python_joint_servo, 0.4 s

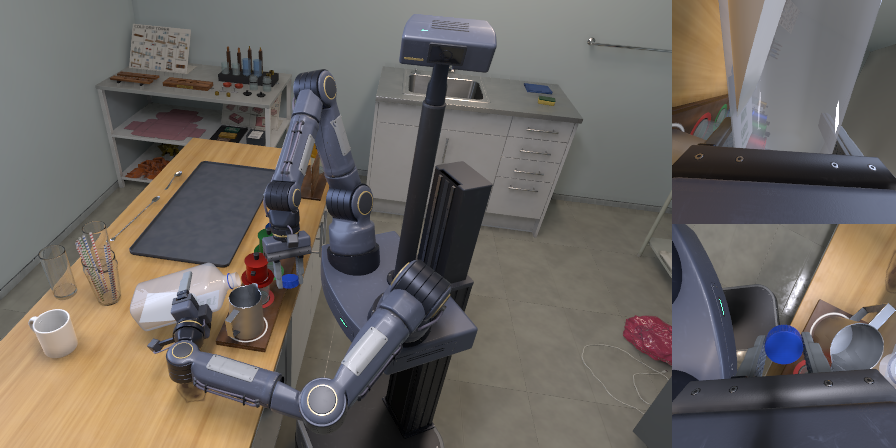R joints -26 18 12 121 -11 45 -43, 312 0 176, 0 26 -97, 100 -1 0, 43. L joints 30 99 82 66 -22 67 21, 534 -71 148, -27 -96 0, 32 -9 94, 89. Torso joints 577. Base. Camera 600 871 992, -35 -75 -57, -92 38 6
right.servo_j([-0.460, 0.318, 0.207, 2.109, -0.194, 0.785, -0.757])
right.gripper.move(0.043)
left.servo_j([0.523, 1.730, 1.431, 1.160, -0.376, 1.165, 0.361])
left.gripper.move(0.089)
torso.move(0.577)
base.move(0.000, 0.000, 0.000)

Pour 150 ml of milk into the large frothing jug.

right.gripper.move(0.038)
left.servo_j([0.524, 1.736, 1.449, 1.161, -0.394, 1.170, 0.280])
left.gripper.move(0.086)
